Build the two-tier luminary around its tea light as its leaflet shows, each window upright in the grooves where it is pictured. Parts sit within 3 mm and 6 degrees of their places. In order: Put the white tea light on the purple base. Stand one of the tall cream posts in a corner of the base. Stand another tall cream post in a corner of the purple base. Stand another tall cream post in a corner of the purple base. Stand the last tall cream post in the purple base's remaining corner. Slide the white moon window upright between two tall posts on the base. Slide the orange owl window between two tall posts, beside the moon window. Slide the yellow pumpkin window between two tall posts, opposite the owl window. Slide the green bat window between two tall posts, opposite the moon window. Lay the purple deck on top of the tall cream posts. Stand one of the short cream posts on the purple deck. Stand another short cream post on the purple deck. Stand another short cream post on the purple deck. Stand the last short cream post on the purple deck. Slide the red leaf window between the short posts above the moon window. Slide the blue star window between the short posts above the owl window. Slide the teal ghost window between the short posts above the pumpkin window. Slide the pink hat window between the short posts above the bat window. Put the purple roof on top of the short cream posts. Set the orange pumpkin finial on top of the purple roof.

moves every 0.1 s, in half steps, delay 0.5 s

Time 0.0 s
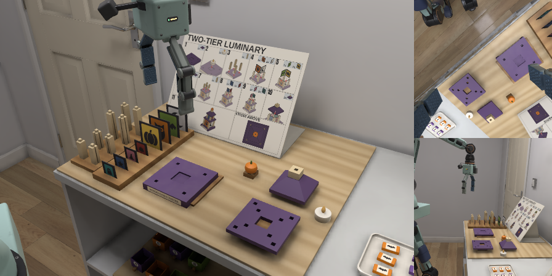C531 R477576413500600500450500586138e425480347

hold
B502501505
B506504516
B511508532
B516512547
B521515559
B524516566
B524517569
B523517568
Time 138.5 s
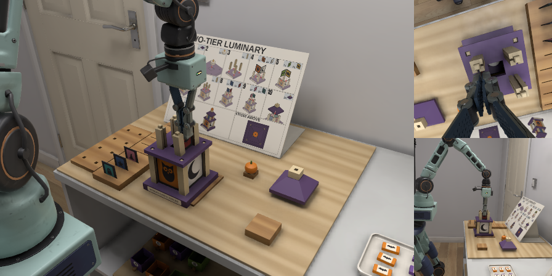C531 R482614448501600500419501558001e431489402

R500488500
R500470500
R500454500500504500500
R499446501500512500500
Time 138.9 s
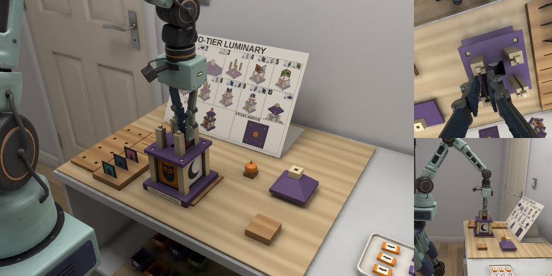C531 R482615448500600500419500558017e431490402

R493448504500522500500
R483456505500532500500
R473468509499538501500
R461480515499538501500
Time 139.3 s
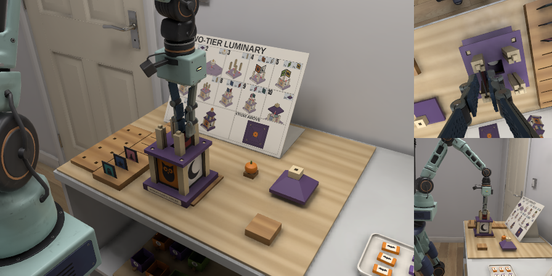C531 R482609448501600500419500559017e430488399

R451496519500538500500
R440510521500538500500
R434518524500538500500e471502511
R434520524500538500500
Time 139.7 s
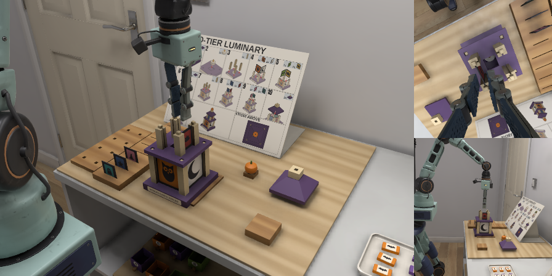C531 R479600449501600501431500573017e427486394

R434520524500538500500
R434520524501540501500
R437524524501540501500
R441526523500538500500
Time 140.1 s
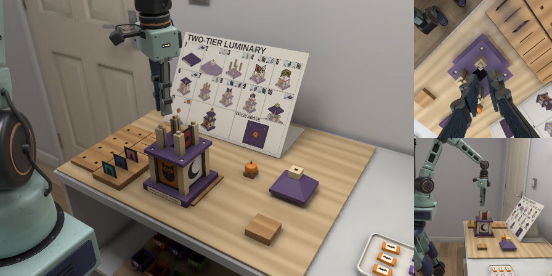C531 R466600454501600500458500591017e421485393

R447530520499538501500
R453534517501538501500
R459540515501540501500
R464544512501540501500
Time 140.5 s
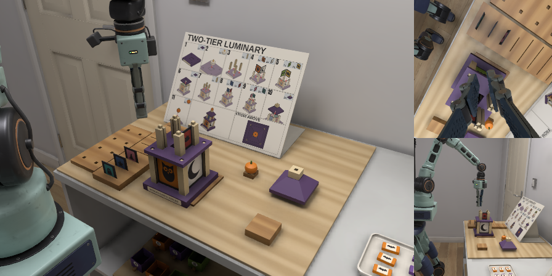C531 R452605459501600500487500599017e415486396

R471550511500538500500
R477554508500538500500
R483558505501538501500
R487560504503536500500
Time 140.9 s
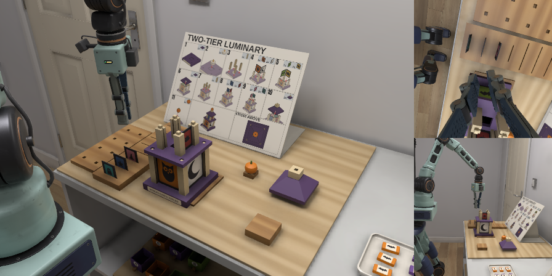C531 R442612463501600500516500599017e410489401

R494556503501530499500
R496546501500518500500
R500530500501508501500
R501512499
